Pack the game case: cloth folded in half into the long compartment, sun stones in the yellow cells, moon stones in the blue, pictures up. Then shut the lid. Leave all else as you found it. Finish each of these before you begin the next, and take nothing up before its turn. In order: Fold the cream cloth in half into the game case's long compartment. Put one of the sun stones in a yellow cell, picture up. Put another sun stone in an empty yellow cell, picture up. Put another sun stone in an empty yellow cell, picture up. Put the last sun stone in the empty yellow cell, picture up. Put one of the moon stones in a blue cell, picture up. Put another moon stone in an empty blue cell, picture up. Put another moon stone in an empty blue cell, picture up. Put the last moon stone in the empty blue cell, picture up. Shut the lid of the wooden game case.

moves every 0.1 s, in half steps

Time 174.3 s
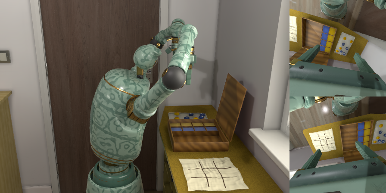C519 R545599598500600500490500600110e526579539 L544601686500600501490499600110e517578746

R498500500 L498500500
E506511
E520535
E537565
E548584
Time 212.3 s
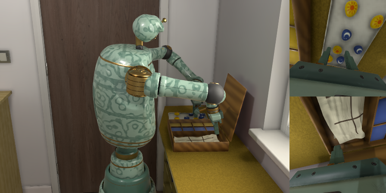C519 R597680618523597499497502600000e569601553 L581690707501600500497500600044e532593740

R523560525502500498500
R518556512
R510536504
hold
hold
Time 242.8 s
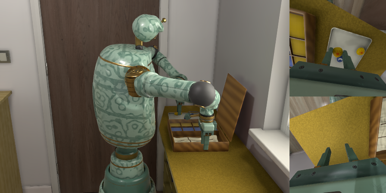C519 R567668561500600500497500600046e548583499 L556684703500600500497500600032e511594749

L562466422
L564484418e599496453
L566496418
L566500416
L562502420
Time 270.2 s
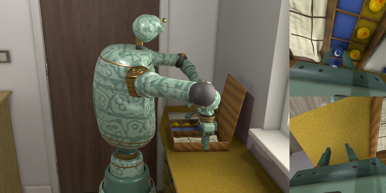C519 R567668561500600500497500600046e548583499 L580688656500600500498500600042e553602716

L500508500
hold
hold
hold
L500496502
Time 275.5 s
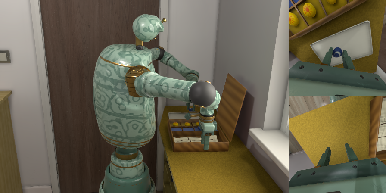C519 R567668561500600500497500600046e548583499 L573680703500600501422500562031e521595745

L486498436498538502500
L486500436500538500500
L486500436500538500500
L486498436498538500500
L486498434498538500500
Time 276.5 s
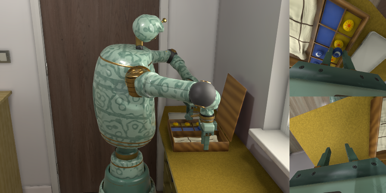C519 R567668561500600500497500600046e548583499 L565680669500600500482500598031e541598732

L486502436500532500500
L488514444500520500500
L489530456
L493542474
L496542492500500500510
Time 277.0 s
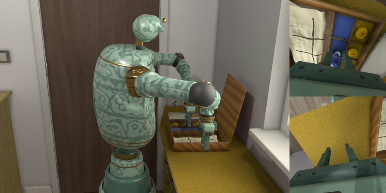C519 R567668561500600500497500600046e548583499 L562684656500600501498499600031e550602722

L498526500500500500506
L500508500
hold
hold
hold
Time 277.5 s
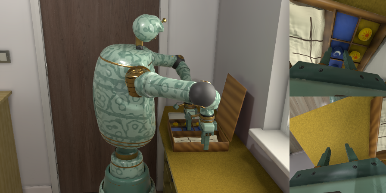C519 R567668561500600500497500600046e548583499 L562689655500600501498499600037e550604721

L500478500
L500458504
L508454518498496500500
L517464538498490500500
L530480567500484500500
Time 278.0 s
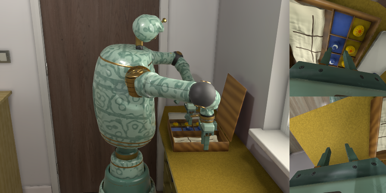C519 R567668561500600500497500600046e548583499 L564681659500600500494500600037e547599726

L542494587500480500506
L545500597500476500500
L545500597500476500508
L545500597502476500500
L545500595502478500500
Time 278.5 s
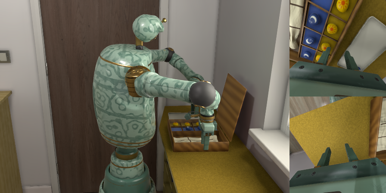C519 R567668561500600500497500600046e548583499 L576680684500600499474501596046e535596737

L545500597500478500500
L545500597500476500500
L545506597502476500500
L543512593502478500500
L538524581500486498500
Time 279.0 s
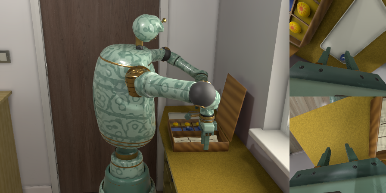C519 R567668561500600500497500600046e548583499 L589681710499600499454500589046e530596741

L532536569500494498500
L526542557502498500500
L521540545
L509524524
L502508508
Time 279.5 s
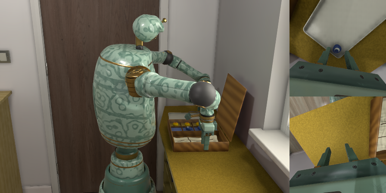C519 R567668561500600500497500600046e548583499 L596691723499600499451500587046e533601738

hold
hold
L500510492502502498495
L500522488
L498528492
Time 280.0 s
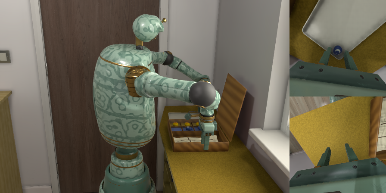C519 R567668561500600500497500600046e548583499 L596693722500600500452500588041e533602737

L498526498
L500514500
hold
hold
L498500500500500500475
L498500500
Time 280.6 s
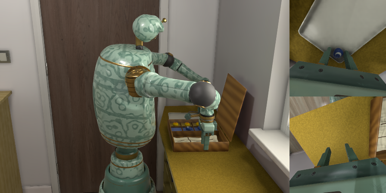C519 R567668561500600500497500600046e548583499 L596697722500600500452500588041e534604736

hold
hold
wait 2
L498472498
L494444492
L479430471
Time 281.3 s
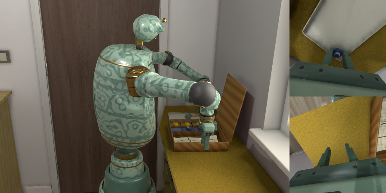C519 R567668561500600500497500600046e548583499 L595691721501600500452500588030e532601738

L461434447
L448450429500506500500
L440468416498514502500e484478512
L434484412498520502500
L432494410500522502500
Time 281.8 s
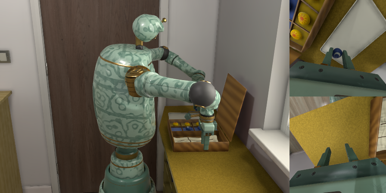C519 R567668561500600500497500600046e548583499 L581680703501600500460500592030e527594742

L432500410500522502500
L434500408498524500500
L434498410498524500500
L432498412498522500500
L432500410498524502500
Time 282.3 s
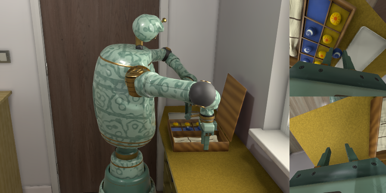C519 R567668561500600500497500600046e548583499 L563680679501600500480500598030e532596739

L434500410500524502500
L436498410500520500500
L436502416498516500500
L450516435498510502500
L467530457
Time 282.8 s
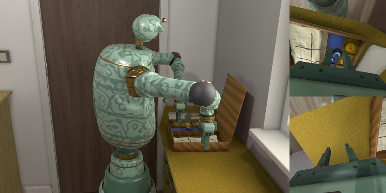C519 R567668561500600500497500600046e548583499 L547681658500600500497500600030e545602726

L485542480500502500500
L494542494500500500510
L498526500500500500506
L500508502
hold
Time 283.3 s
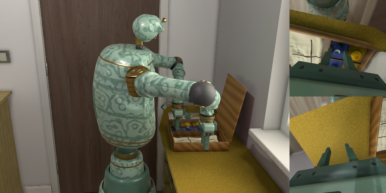C519 R567668561500600500497500600046e548583499 L545689655500600500497500600036e547608723

hold
hold
L500478500
L500456500
L508444498500500498500
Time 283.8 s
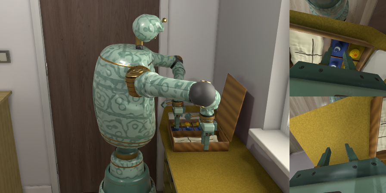C519 R567668561500600500497500600046e548583499 L545685655500600500497500600036e547605724

L518440496500500496500
L540430493500500494500
L558422490500500490500
L566418488500500490500
L568418486500500488500
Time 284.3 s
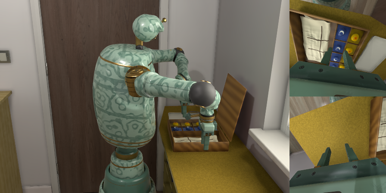C519 R567668561500600500497500600046e548583499 L557666653507600500497500600036e549592724

L568418488500500488500
L568416488500500488500
L568416488500500488500
L568418488500500488500
L568418488500500488500
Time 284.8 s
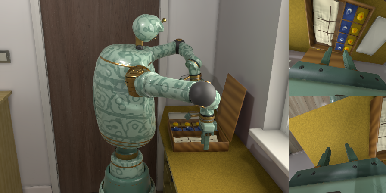C519 R567668561500600500497500600046e548583499 L575643649517598500497500600036e551578720

L568416488500500488500
L568416488500500488500
L568416490500500488500
L568416490500500488500
L568418490500500488500
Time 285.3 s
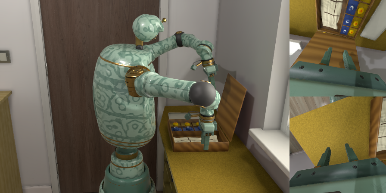C519 R567668561500600500497500600046e548583499 L593621646527596500498500600036e552566715

L574426490500500488500
L580438492500500488500
L584458496
L584478500
L578492502
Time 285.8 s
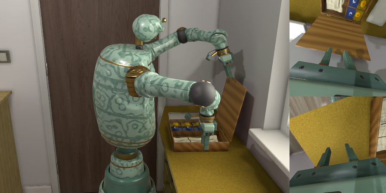C519 R567668561500600500497500600046e548583499 L612607644534594500498501600036e555561705

L566500502
L538504501
hold
L500500502
hold
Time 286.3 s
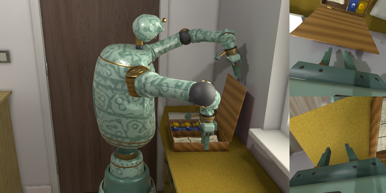C519 R567668561500600500497500600046e548583499 L624607644534594500498501600036e557562700

L502504502
L512518500502498500500
L522532501
L514536500502498504500
L496534500500500510500
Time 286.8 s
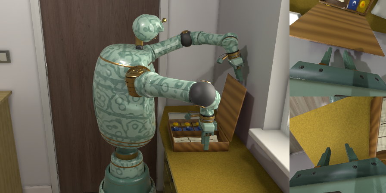C519 R567668561500600500497500600046e548583499 L627611644534594501497500600036e559565698

L468520499499500522500
L448506499499500530500
L444500498499500532500
L452500499499500532500
L468500497499500526500
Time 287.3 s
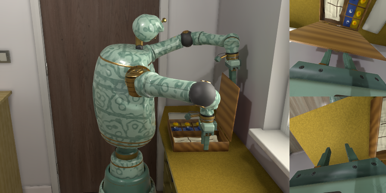C519 R567668561500600500497500600046e548583499 L616615644509600501497499600036e560564696

L486500498498500516500
L500510500500500508500
L508520502500500504500
L508532502
L504536500
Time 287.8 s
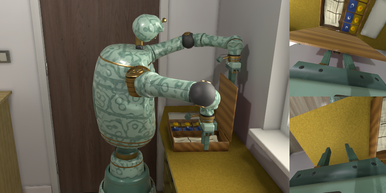C519 R567668561500600500497500600046e548583499 L616619644500600500497500600036e561566693

L500524500
hold
hold
L498498500500500500496
hold
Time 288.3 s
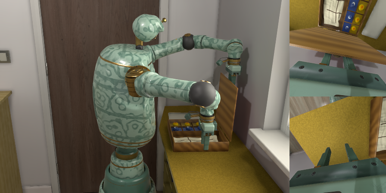C519 R567668561500600500497500600046e548583499 L616622644500600500497500600032e562568693

L500498500500500500496
hold
L498498500500500500496
hold
L498500502500500500496
hold
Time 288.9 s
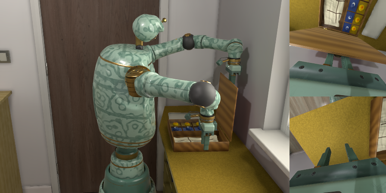C519 R567668561500600500497500600046e548583499 L616622644500600500497500600023e562568693

L500500502
hold
L500500502500500500496
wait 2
L466498501
L432498498500502502500e485498550
L404504497500502506500e482504556
L392510497500502512500
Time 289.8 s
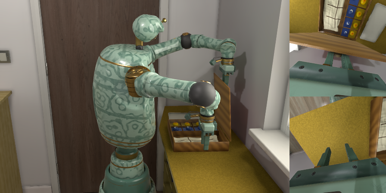C519 R567668561500600500497500600046e548583499 L604622644499600500497500600023e559568701

L388520497500500514500
L388530497500500514500
L390540497500500514500
L396548497500500514500
L400556497500500514500
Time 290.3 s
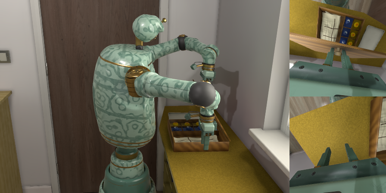C519 R567668561500600500497500600046e548583499 L576631643489599500497500600023e555573712

L404564497500500514500
L410572498500500514500
L418576498500500514500
L426582498500500512500
L434588498500500510500
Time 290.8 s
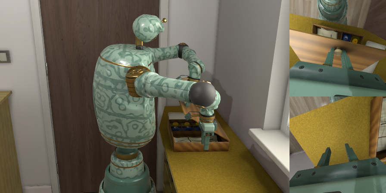C519 R567668561500600500497500600046e548583499 L554651643479598500497500600023e556587715

L444590498
L454588499500500504500
L466576499
L474562499
L482548500
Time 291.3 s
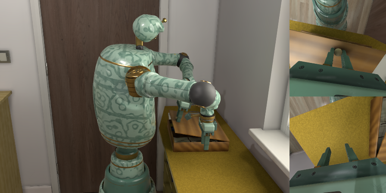C519 R567668561500600500497500600046e548583499 L545671642476597499497500600023e555601713

L486538500
L490530500
L492522502
L492516502
L494512500
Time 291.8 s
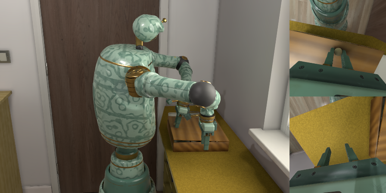C519 R567668561500600500497500600046e548583499 L543680642477597500497500600023e555605713

L494510500
L496508500
L496506500
L496504500
L496504500
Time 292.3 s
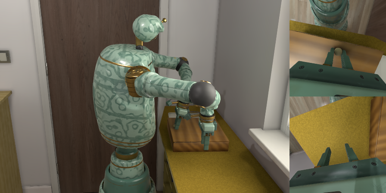C519 R567668561500600500497500600046e548583499 L542683642477597500497500600023e555606712

hold
hold
L496498500
L496498500500500502521
hold
hold
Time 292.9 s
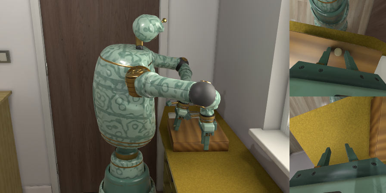C519 R567668561500600500497500600046e548583499 L542683642476597500497500600044e555607712

hold
L502496500
L504478500
L508460502
L514450506e498474514
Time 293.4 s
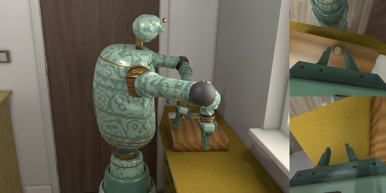C519 R567668561500600500497500600046e548583499 L543679643476597499497500600044e555604713

L518446516
L527444537
L533444551
L531452551
L525462541
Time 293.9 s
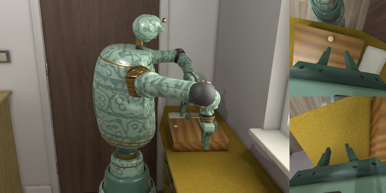C519 R567668561500600500497500600046e548583499 L550664652476597499497500600044e550594723

L513478524
hold
hold
hold
hold
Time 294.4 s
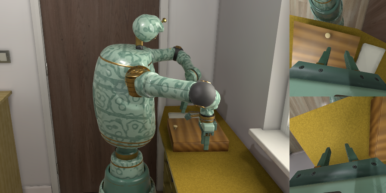C519 R567668561500600500497500600046e548583499 L552662655476597499497500600044e548591725

hold
hold
hold
hold
hold
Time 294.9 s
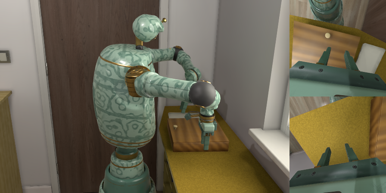C519 R567668561500600500497500600046e548583499 L552662655476597500497500600044e548591725

done
